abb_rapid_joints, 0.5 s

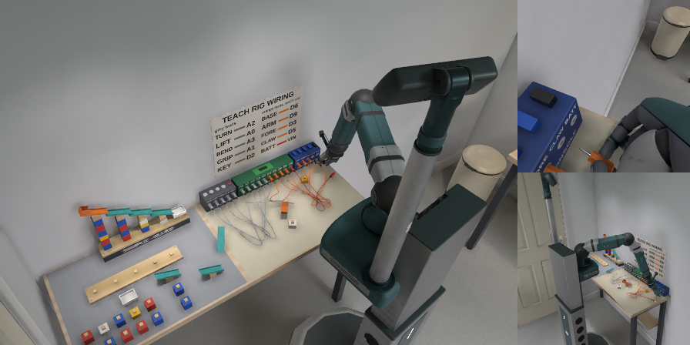R joints 33 73 87 -4 79, 584 -294 36, 51 37 -77, -10 -87 -48, 0, tips 19 36 106, 19 56 108, 7 45 62. Torso joints 796. Base. Camera -348 838 1449, 53 -45 -71, -63 -77 1
MoveAbsJ [32.7,72.7,86.8,-4.1,79.1], vmax, fine, tool0;
g_MoveTo 0.0;
Set_thumb [19.3,35.5,106.5];
Set_index [18.7,55.6,107.6];
Set_middle [6.8,45.0,62.1];
Set_torso [795.8];
Set_base [0.0,0.0,0.0];

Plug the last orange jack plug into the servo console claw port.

MoveAbsJ [32.2,75.0,77.5,7.7,70.0], vmax, fine, tool0;
g_MoveTo 0.3;
Set_thumb [20.3,41.7,103.4];
Set_index [20.6,48.6,102.6];
Set_middle [6.8,45.0,62.9];
